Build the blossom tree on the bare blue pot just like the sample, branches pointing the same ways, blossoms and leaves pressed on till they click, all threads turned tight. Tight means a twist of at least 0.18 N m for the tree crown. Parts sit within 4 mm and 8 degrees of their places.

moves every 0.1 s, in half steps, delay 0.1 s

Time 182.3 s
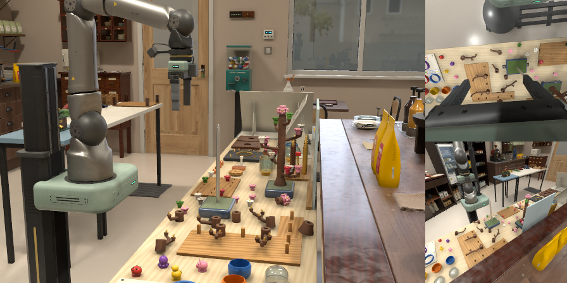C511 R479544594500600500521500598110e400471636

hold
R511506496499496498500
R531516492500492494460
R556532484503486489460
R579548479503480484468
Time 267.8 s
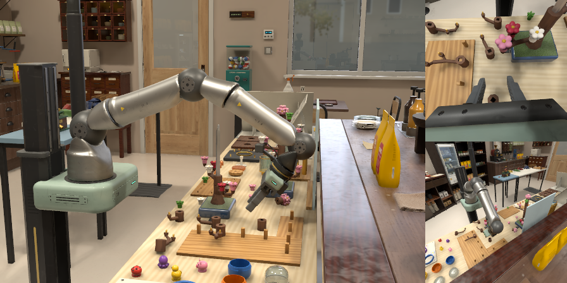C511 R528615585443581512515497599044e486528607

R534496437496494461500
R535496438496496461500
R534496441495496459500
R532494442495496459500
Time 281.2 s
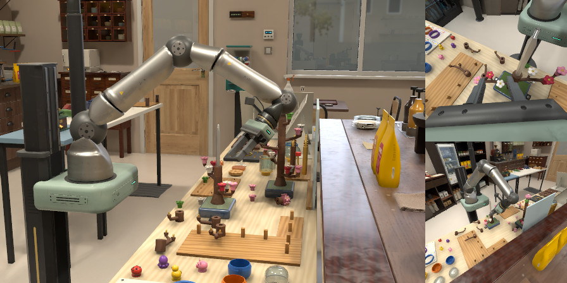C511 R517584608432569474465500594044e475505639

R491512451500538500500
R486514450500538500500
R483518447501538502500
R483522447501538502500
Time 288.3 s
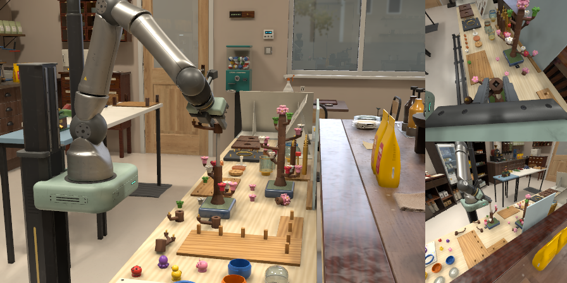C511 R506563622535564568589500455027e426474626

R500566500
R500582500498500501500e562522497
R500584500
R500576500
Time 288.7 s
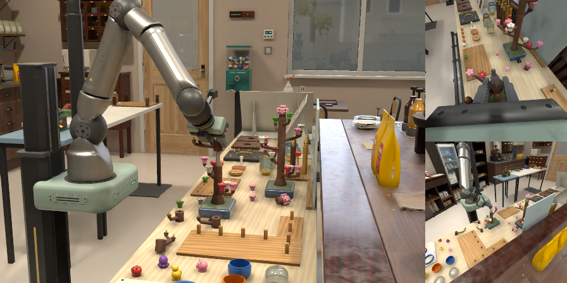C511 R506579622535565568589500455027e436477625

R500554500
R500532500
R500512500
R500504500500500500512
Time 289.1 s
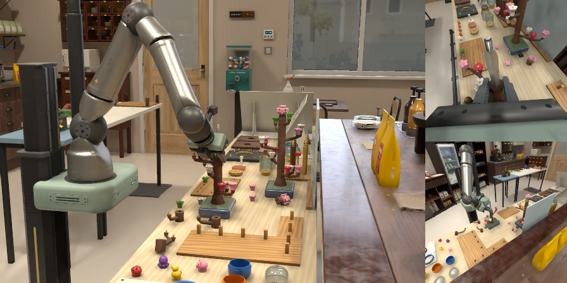C511 R506589622535565568589499455027e446481624

hold
hold
hold
hold
hold
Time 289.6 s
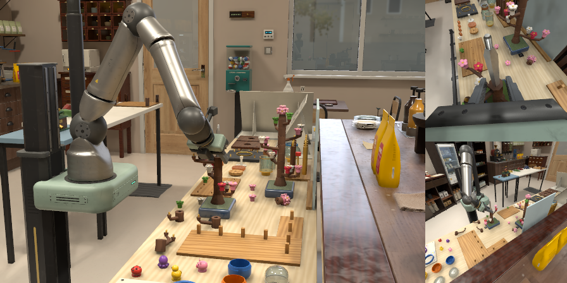C511 R506589622535565568589500455039e446482624

R494488487
R488476475
R485470465
R490472463500500500505
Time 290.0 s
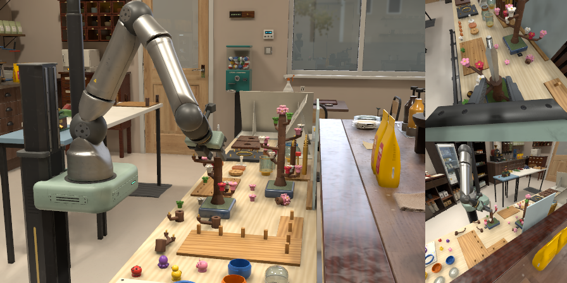C511 R505586618535565568589499455039e444481623

R509482463499500503500
R533498466496498508500
R560518479493496511500
R576530495490494509500
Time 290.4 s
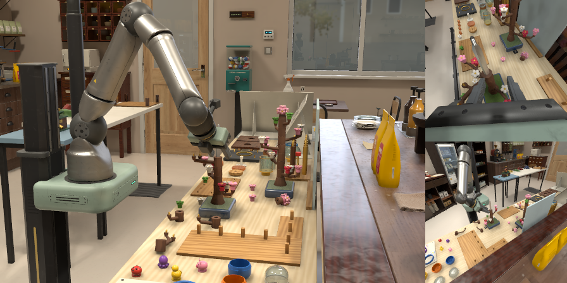C511 R509583611532567567590502456044e445482621

R579536523487492511500
R572536548484490509500e548528537
R562532568481488506500
R553532580480490502500
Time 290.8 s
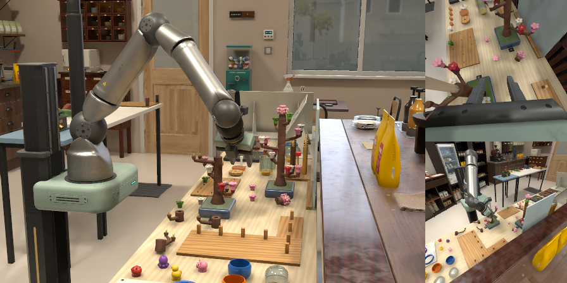C511 R525591617522576561592504462044e458489625

R543534587482492502500
R534538588482494502500
R524544587482496502500
R514550582482498504500
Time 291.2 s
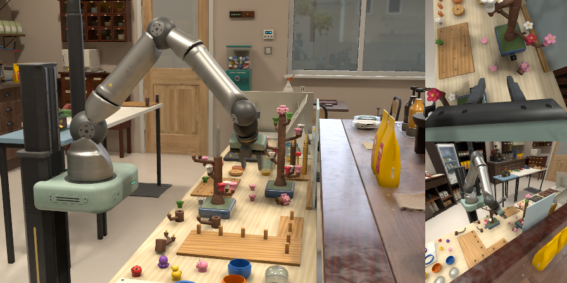C511 R534599636517585551594501467044e462492636

R506564565485500505500
R503574543489500504500e529532539
R501566523e529532524
R501548508
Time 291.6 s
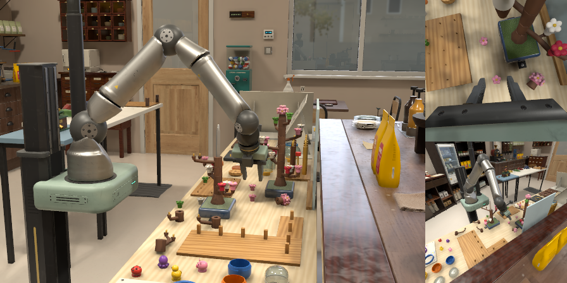C511 R535613649514590542595501468044e466497647

R500524500
R500508500
hold
hold
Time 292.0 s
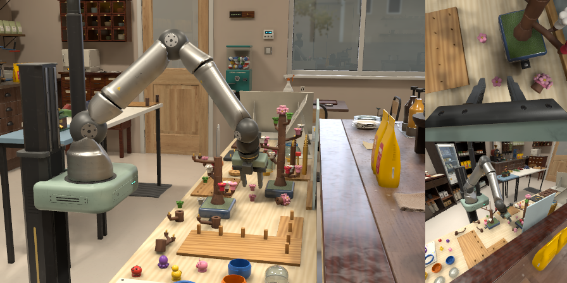C511 R535618650514590542595500468044e469500648

R499514498497500499500
R499530498
R500538500
R500540500
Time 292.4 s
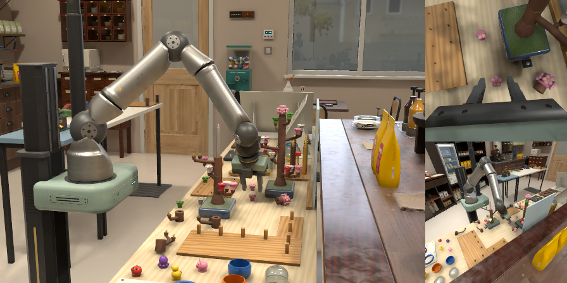C511 R535622649514590541595500468044e471501648

R500532500
R500522500
R500510500
hold
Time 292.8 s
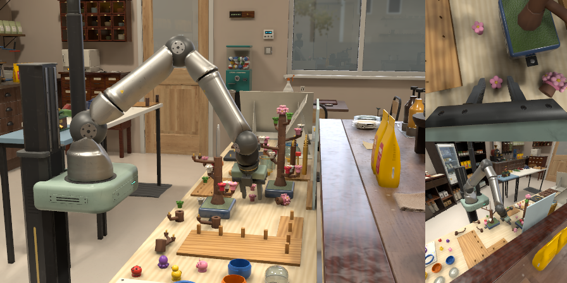C511 R535629649514590541595500468044e474505647

hold
R500500500500500500460
R500500500500500500460
R500500500500500500468
hold
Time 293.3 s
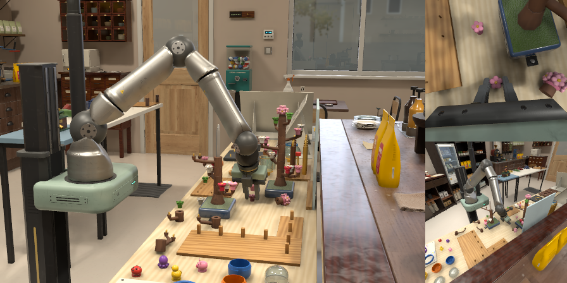C511 R535629649514590541595500468025e474506647

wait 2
R500480500
R499458498
R494428500
R487406500
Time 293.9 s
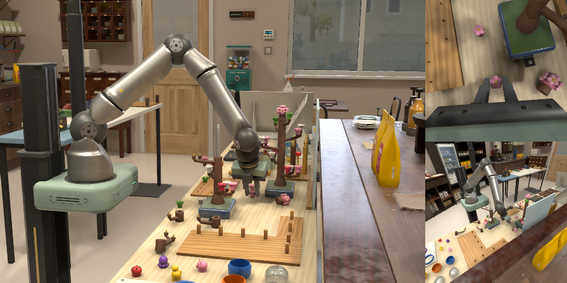C511 R535624649515590541595499468025e472503647

R477396499
R466398498
R456402495498498501500e420442498
R447406492e414444494
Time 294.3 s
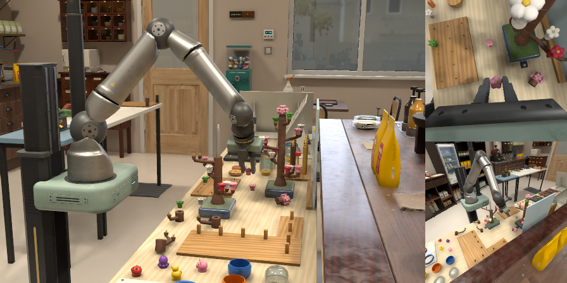C511 R530603649515590541595499468025e458490646

R440410490500496500500e410448482
R436412483502494499500
R434416477503490501500
R433420467501488502500
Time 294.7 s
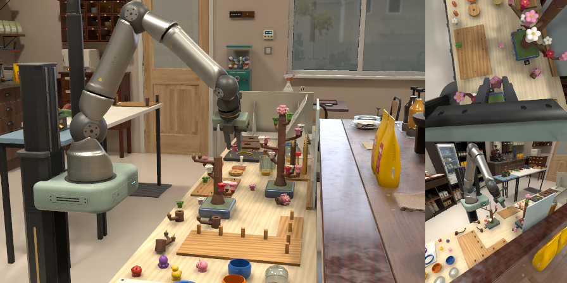C511 R518582646515590541595498470025e438478643

R432432452499488503500
R432446440499488503500
R436462426
R441476420501496502500
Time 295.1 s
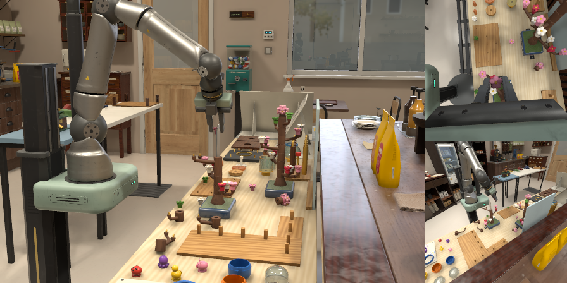C511 R503567636510590542598499478025e420472634

R453498431
R467522450
R482536470
R493538485
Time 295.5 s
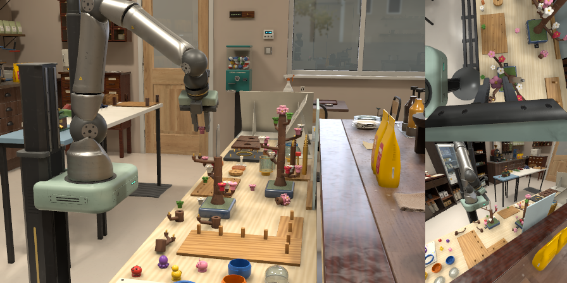C511 R492566622509590543598500480025e414471630

R499526496
hold
hold
hold
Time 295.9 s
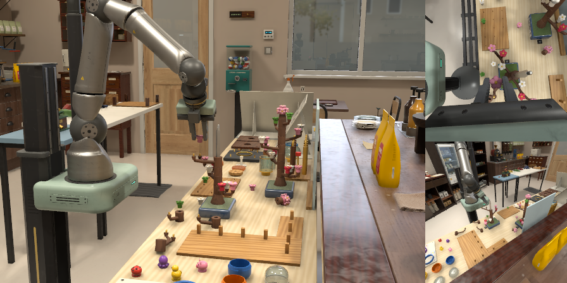C511 R491572620509590542598500480025e417472631

R500512500
R500526500
R500534500
R498534501
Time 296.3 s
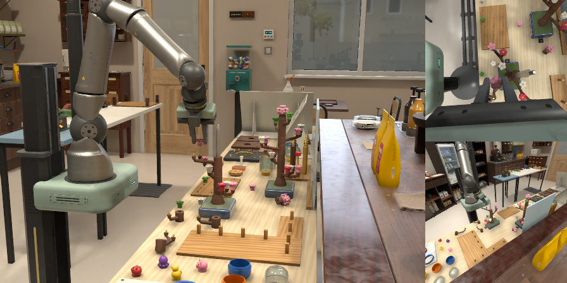C511 R491575620509590542598500480025e419472631

R498530501
R500524500
R500520500
R500518500
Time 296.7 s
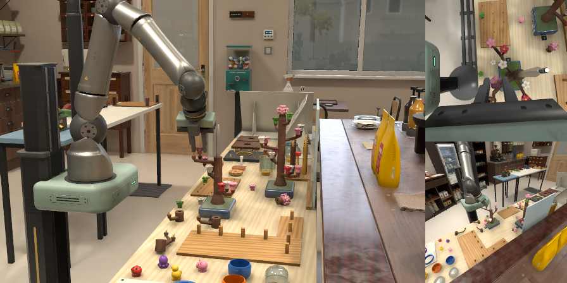C511 R491582620509590542598500480025e424473632

R500516500
R500518500
hold
hold
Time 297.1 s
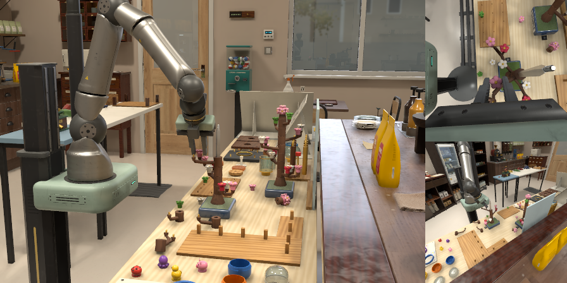C511 R491583620510590543598499480025e426474632

R501506502
R501496502
R501488502
R500484500
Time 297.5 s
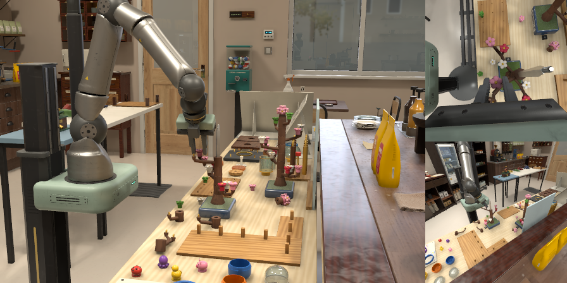C511 R491583620509590542598500480025e425474632

R500486500
R500494500
hold
hold
R500508500
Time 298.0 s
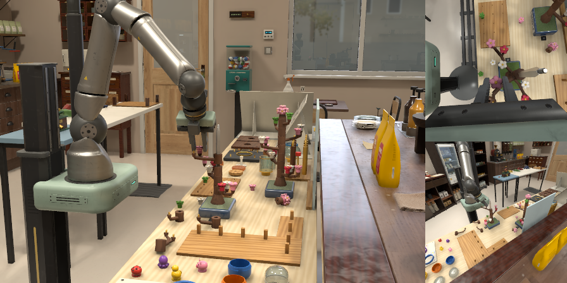C511 R491580620509590542598500480025e424473632

R500514500500500500510
R500510500500500500509
hold
hold
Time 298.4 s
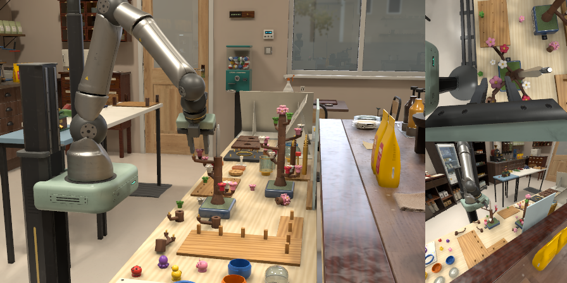C511 R491582620509590542598500480034e425474632

R500496500
R500482500
R501470502
R497468511498500501500
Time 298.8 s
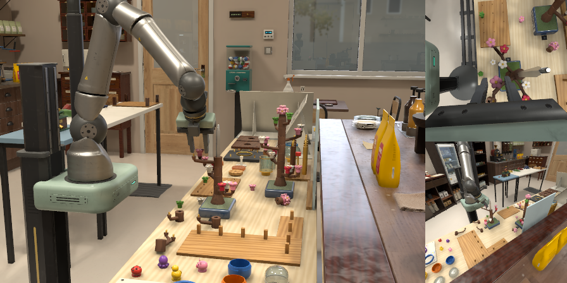C511 R491581620509590542598500480034e424473632

R493474525496498501510
R487492550492496502500
R484514574490494501500
R484528589488492502500
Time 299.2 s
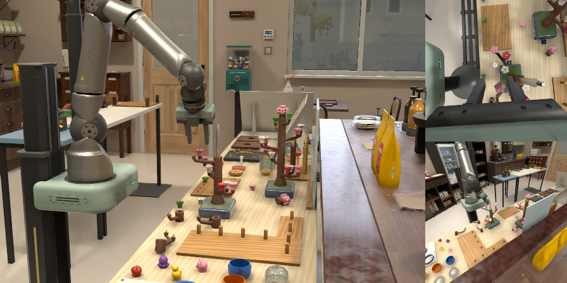C511 R490575624508591540598500481044e416472631

R487534592488490502500
R494538592488490502500
R498540593490492501500
R505540593490492501500
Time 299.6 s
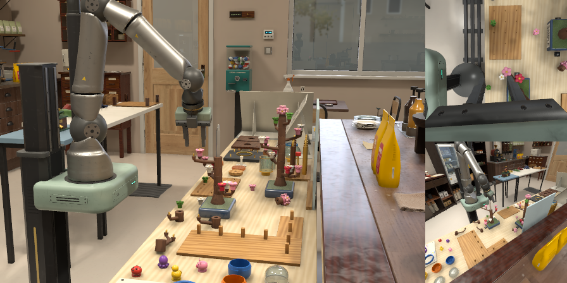C511 R487582643504595532599500487044e414471633

R506540592492490501500
R511540593492490501500e545512555
R515540592492490501500e545516563
R517540593494490500500e546522565
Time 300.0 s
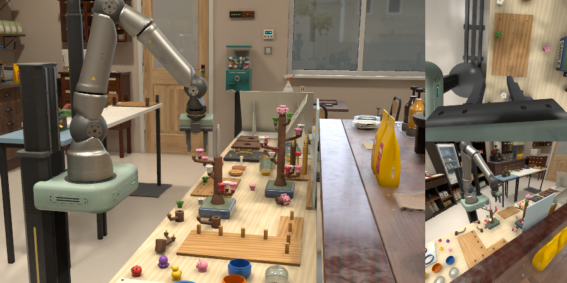C511 R488592666501597524600500495044e422473643

R518540591494490500500
R518540591494490500500
R518540591492490501500
R518540591491490499500
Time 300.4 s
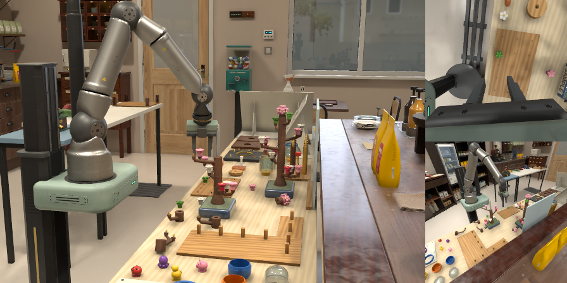C511 R492601687499598518600501503044e432479658

R517540591491488499500
R517538591489488499500
R518536591489488497500
R517536593488490495500
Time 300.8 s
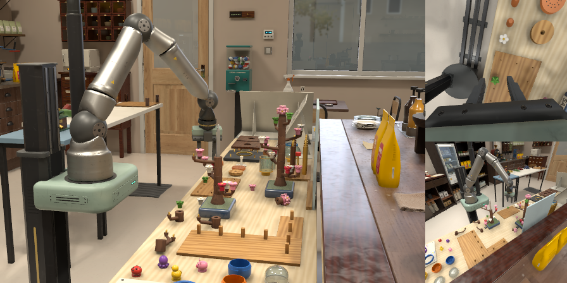C511 R495609704498599512599501511044e438488674

R515536587486490496500
R513530567489492497500
R509522541495494497500
R504510520
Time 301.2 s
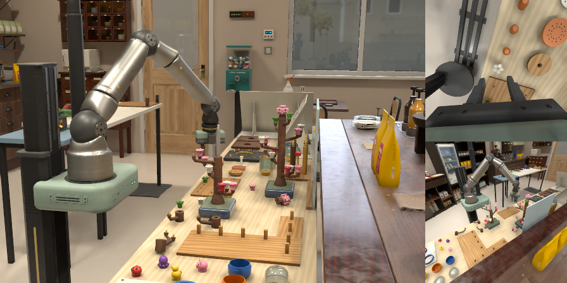C511 R499617725499600500598500519044e440500690

hold
R500500500500500500500
hold
R500502500
R500516500
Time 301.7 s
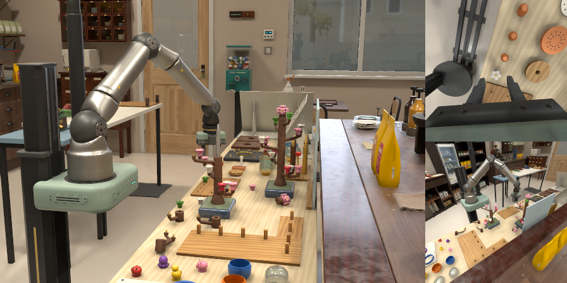C511 R500619728500600500598500520044e441502692

R500530500
R500540500
R499542498
R501536497
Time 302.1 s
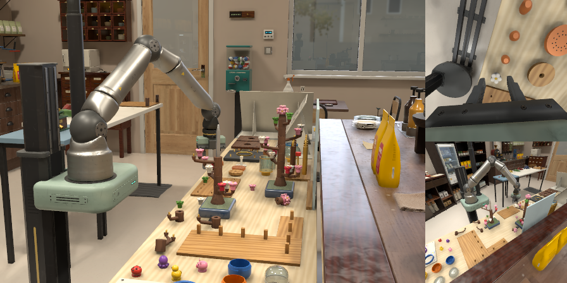C511 R500624728500600500598500520044e442505694

R500522500
R500510500
hold
R500500500
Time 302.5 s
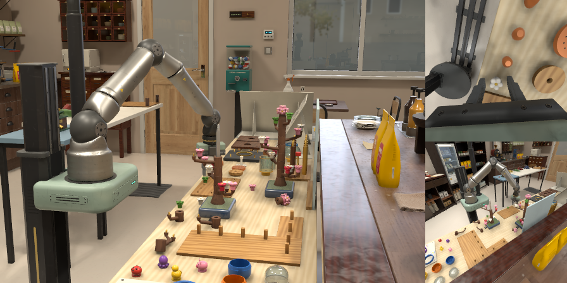C511 R500630728500600500598500520044e444507695

R498500501500500500460
R500500500500500500460
R500500500500500500471
hold
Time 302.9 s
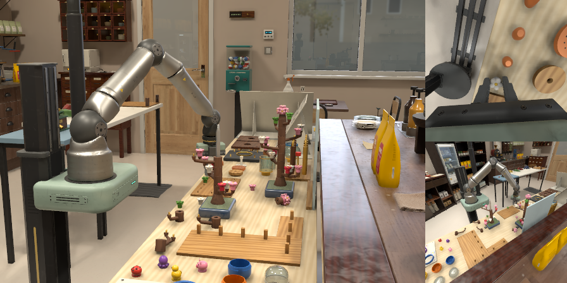C511 R500630728500600500598500520025e444507695

hold
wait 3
R500480500
R501460496
R497444476500496500500
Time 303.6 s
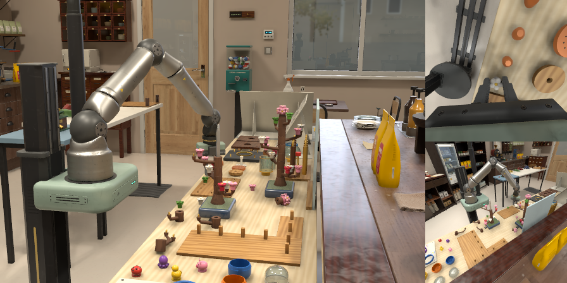C511 R500630728500600500598500520025e444507695

R492438450500492500500
R491440425500490500500
R488446411498488501500
R488454403499486503500
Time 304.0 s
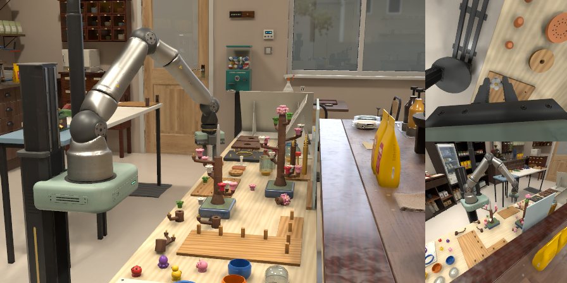C511 R498616718501600500597499525025e440496685

R485458400501488502500
R487460399500490500500
R487458401498490501500
R487458401498492501500
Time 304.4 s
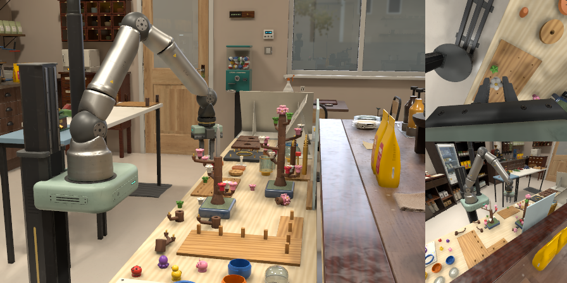C511 R496607699500600500594500533025e435484670

R487460399500494500500
R485458402500494500500
R487458401
R487458401500498500500
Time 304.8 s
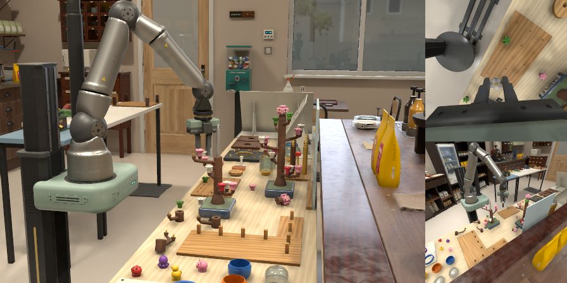C511 R493597674501600501592499540025e428477655

R489458401500498500500
R489458401
R489456401
R489456401498500501500
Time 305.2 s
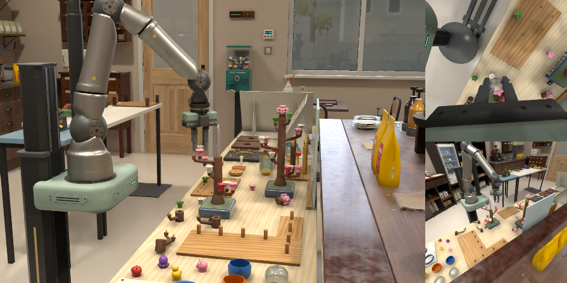C511 R490588655501600501591499541025e419472641

R492456402
R494456401
R494458401498500501500
R493466406
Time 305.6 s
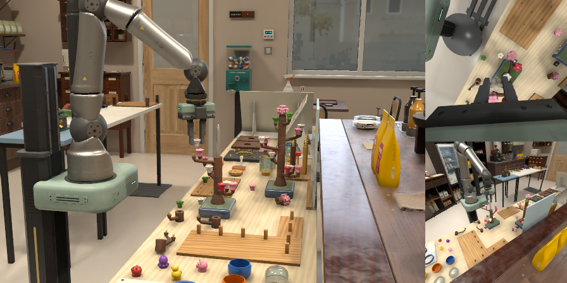C511 R488577630501600500591499541025e411471632

R494476414
R495496439
R498514467
R500514487
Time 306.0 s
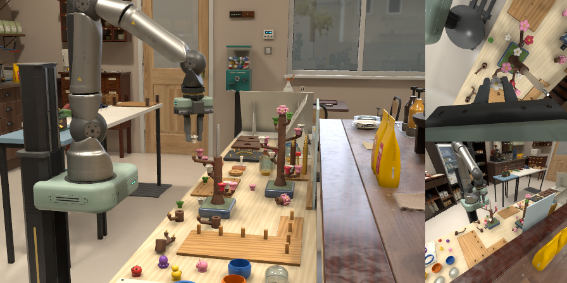C511 R486572612500600500591499541025e409471629

hold
R500500500
hold
R500502500
R502514499
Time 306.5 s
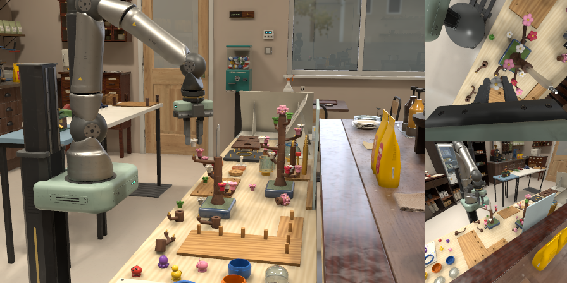C511 R487574610500600500591500541025e410471630

R501526497
R501530497
R499526498
R500522500
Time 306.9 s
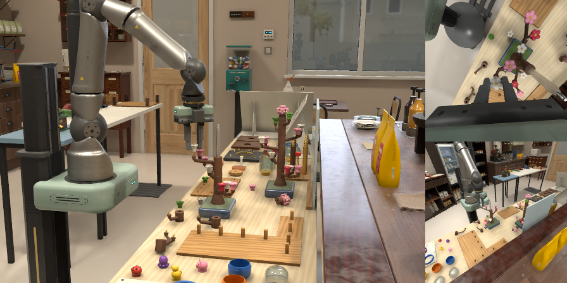C511 R487579610500600500591500541025e414471631

R500520500
R500518500
R501518502
R501516502
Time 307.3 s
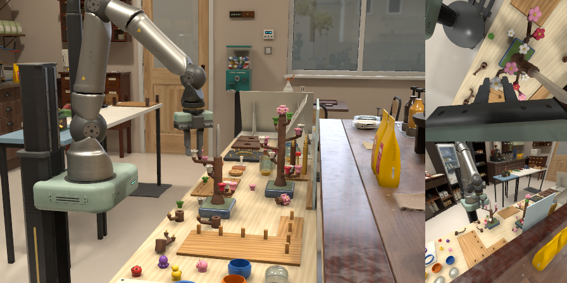C511 R487582609501600500591499541025e416471632

hold
R503504501
R503494501
R501488502
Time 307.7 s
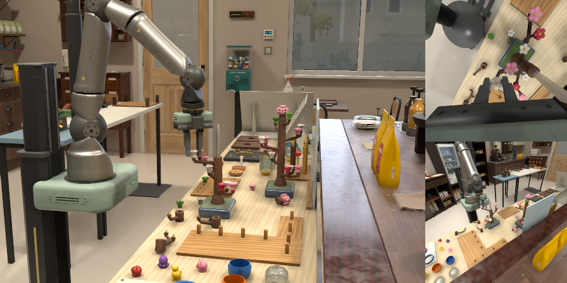C511 R487583609501600500591499541025e416472632

R501482502
R501486502
hold
hold
